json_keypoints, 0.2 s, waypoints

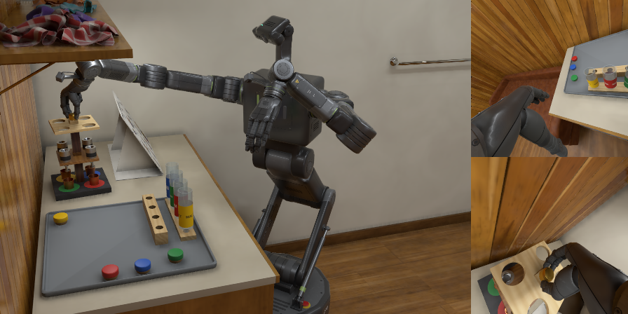R 556 -589 1109, 0 0 -100, -14 -99 0, 22, tips 14 27 124, 25 63 125, 7 65 125, -10 42 56, -22 41 51. L 500 149 1135, -1 0 -100, -100 0 1, 96, tips 15 12 123, 21 -106 124, 4 -106 125, -13 -107 122, -28 -104 102. Base. Camera 1766 796 1665, -80 -46 -38, -50 86 1
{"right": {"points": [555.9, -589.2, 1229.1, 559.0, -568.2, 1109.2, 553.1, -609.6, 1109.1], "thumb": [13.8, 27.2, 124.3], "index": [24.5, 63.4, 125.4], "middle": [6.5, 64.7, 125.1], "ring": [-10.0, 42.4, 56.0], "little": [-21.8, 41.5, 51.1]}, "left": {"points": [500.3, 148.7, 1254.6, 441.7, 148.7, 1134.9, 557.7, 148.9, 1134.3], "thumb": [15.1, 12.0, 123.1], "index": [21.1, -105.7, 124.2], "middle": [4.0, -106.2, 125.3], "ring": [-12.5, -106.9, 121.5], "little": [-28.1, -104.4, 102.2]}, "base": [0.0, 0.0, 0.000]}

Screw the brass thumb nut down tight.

{"right": {"points": [555.4, -588.7, 1229.5, 558.9, -575.3, 1109.6, 551.9, -601.3, 1109.5], "thumb": [17.2, 48.2, 118.2], "index": [22.4, 53.8, 122.5], "middle": [6.1, 54.1, 121.2], "ring": [-10.1, 43.0, 55.8], "little": [-21.5, 41.6, 50.9]}, "left": {"points": [500.2, 148.9, 1254.6, 441.6, 148.9, 1134.9, 557.6, 149.1, 1134.3]}}
